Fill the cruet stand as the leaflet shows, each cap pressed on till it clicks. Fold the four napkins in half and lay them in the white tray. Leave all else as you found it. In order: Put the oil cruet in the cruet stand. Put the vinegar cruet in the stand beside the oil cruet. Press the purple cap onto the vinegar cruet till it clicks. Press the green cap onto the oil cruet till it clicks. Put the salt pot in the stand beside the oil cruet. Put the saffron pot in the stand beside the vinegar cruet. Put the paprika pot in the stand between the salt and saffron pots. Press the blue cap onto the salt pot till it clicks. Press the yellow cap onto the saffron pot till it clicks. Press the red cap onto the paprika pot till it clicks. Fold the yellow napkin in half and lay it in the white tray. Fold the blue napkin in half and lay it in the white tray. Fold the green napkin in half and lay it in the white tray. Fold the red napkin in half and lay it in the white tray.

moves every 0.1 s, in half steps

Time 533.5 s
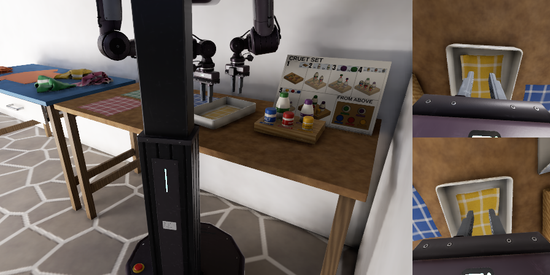C524 R532582569500600500572500430030e546516492 L496582532500600500428500570030e419520487

B513544471
B515550467
B517555463
B518559460
B519561458
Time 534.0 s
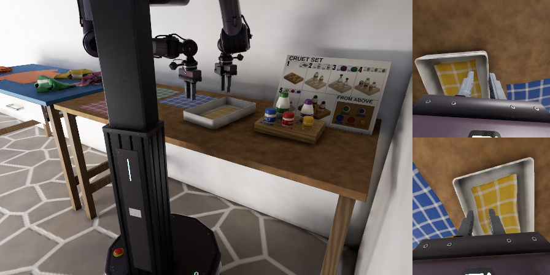C524 R519582575500600500561500421030e523516497 L478582544500600500439500579030e397520509

B520562458
B520562458
B519561459
B518558461
L499498498 B516553464
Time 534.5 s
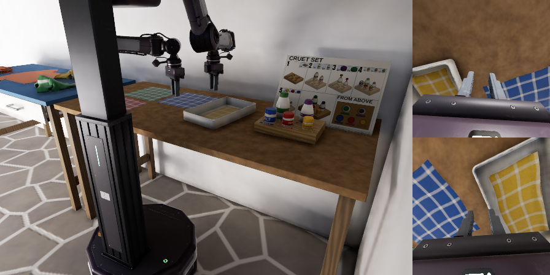C524 R505582584500600500548500412030e497516506 L460582560500600500452500588030e374520539

B514547468
B512540473
B509532478
B507524484
B504515490
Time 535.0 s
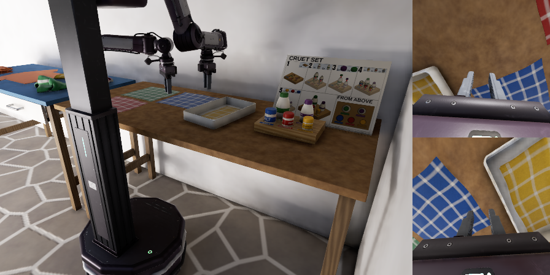C524 R498582590500600500540500408030e481516513 L451582570500600500460501592030e362520558

hold
hold
hold
hold
hold
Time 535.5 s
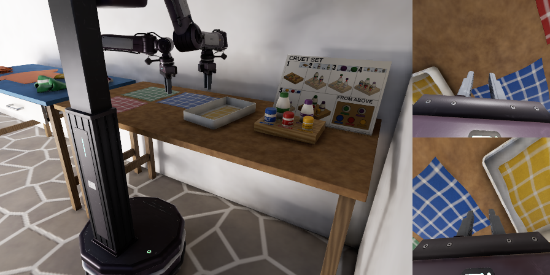C524 R498582589500600500540500408030e481516514 L451582569500600500460500592030e362520559

R495498503
hold
hold
hold
R500500500500508500516 L496500512500508500516
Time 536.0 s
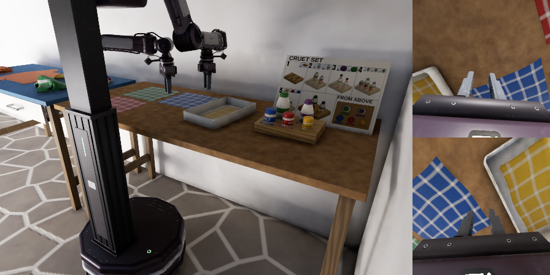C524 R498582590500600500539500408030e480516514 L451582570500600500461500592030e362520559

R502504506500516500500e495500503 L491504531500516500500
R502506511500522500500 L489508550500522500500
R500510512500528500500 L487510562500528500500
R501510513502532499500 L489512569500532500500
R500510512502534499500 L490512570502534499500
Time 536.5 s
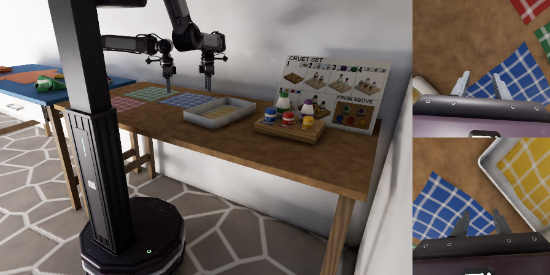C524 R499585593500600500518500402046e480516514 L449585584500600500482500598046e363520560

R499510510500532500500 L493510568502532499500
R495510510500532500500 L493510568500532500500
R493512511502532499500 L495510567500532500500
R492512510502532499500 L498512568500532500500
R492510510500532500500 L499512569500532500500
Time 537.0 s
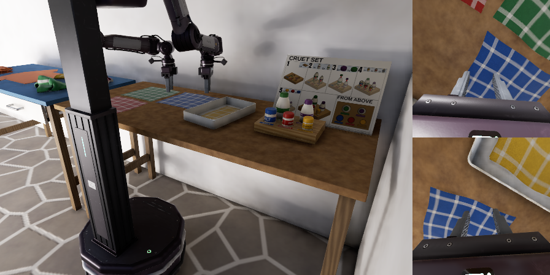C524 R498589597500600500483500402046e479516515 L448589605500600499517501598046e369519568

R489510512500532500500 L501510568502532499500
R487510513500532500500 L502510567502532499500
R484510512500532500500 L503510569500532500500
R484510512500532500500 L507510567500532500500
R484512512502532499500 L508510561502530499500
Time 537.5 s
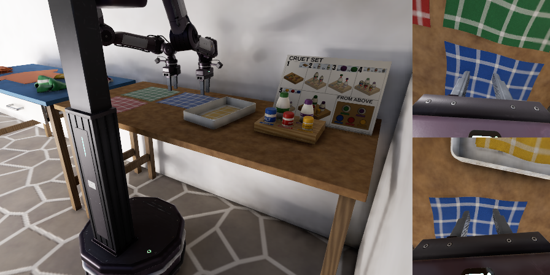C524 R494592601500600500453500412046e477516517 L449592625500600500547500588046e376515582

R486508511502526499500 L507508548502524499500
R487504506500518500500 L504504536500518500500
L500500519500510500500
L499498503
hold
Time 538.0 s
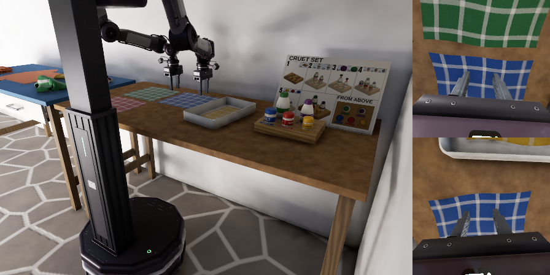C524 R493593602500600500443500418046e476516518 L450593631500600500557500582046e380512590

hold
R499500498
hold
L501498497
hold
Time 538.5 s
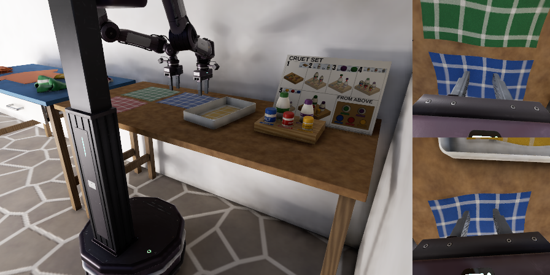C524 R493593602500600500443500418046e476516518 L451593631500600500557500582046e380512590

L501498497
hold
hold
hold
R500510500 L499508498
R502522499 L502522499
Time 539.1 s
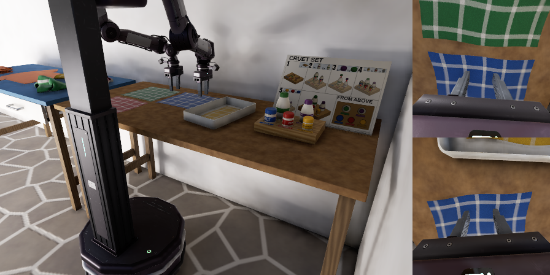C524 R493595602500600500444500417046e476516519 L451595631500600500557500582046e380512590

R503534501 L502536499
R504540502 L502542499
R503532501 L498532501
R502520499 L498518501
R498514497 L499512498
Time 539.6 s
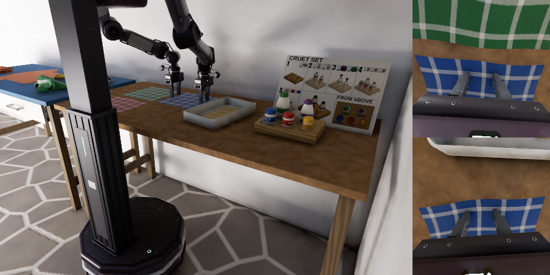C524 R494604603500600500443500418046e479514522 L451604632500600500557500582046e383510592

R498510497 L499510498502498499500
R499508498 L498508497
R499506498 L498506497500500500500
hold
R499500498 L499500498
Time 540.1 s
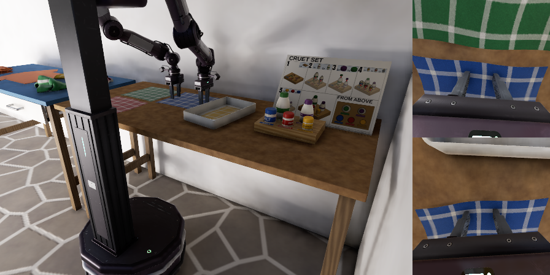C524 R494606603500600500443500418046e479513523 L451606632500600500556500583046e384509593

hold
hold
R499500498499500498497 L499500498500500500497
R499500498499500498508 L499500498500500500508
hold
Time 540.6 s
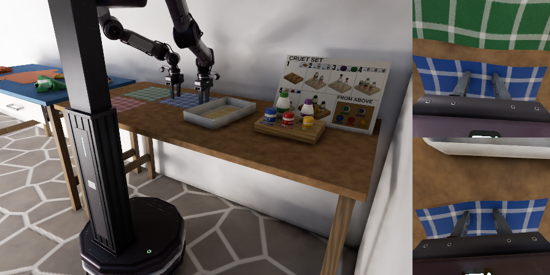C524 R494606603501600500443500418046e479513523 L451606632500600500556500583043e384509593

L499500498500500500497
hold
R499500498501500502497
L498500497500500500508
hold
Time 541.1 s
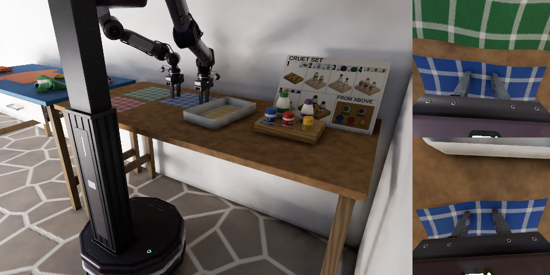C524 R494606603500600500443500418044e479513523 L451606632500600500556500583040e384509593

R499500498500500500508 L498500497500500500497
R499500498500500500508
R498500497500500500497
hold
R499500498
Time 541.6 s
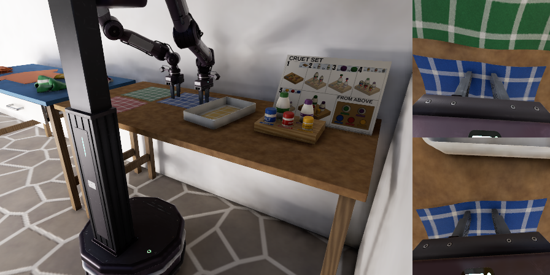C524 R494606603500600500443500418040e479513523 L451606632500600500556500583037e384509593

L499500498500500500497
R499500498500500500497
L499500498500500500497
R499500498500500500497
L498500497500500500497
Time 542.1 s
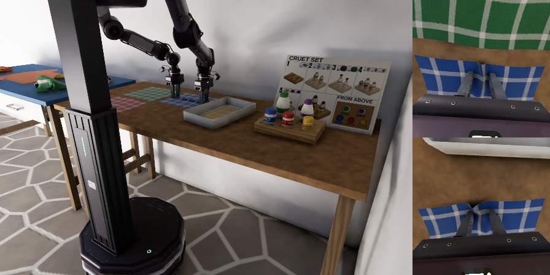C524 R494606603500600500443500417032e479513523 L451606632500600500556500583029e384509593

R499500498500500500497
L497500499500500500497
R498500497500500500497
L499500498500500500497
R499500498500500500497
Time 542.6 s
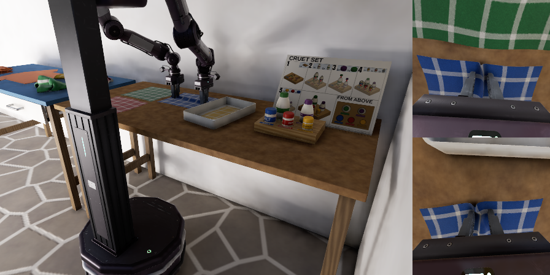C524 R494606603500600500444500417024e479513523 L451606632500600500556500583023e385509593

L498500497500500500497
R499500498500500500497
L496500498500500500497
R499500498500500500497
L499500498500500500497
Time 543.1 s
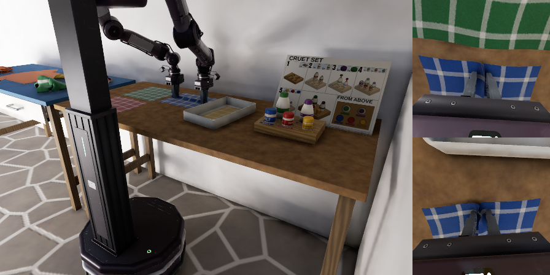C524 R494606603500600500444500417018e479513523 L451606632500600500556500583015e384509593

R499500498500500500497
L499500498500500500497
R499500498500500500497
L497500499500500500497
R499500498500500500497
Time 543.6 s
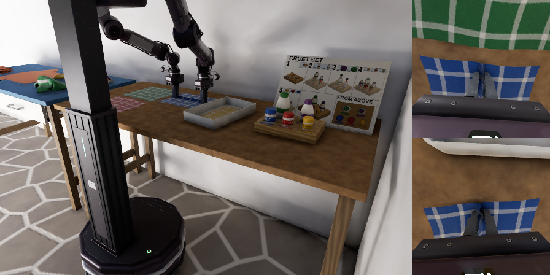C524 R494606603500600500444500417010e479513523 L451606632500600500556500583009e384509593

L499500498500500500497
R499500498500500500497
L498500497500500500497
R499500498500500500497
hold
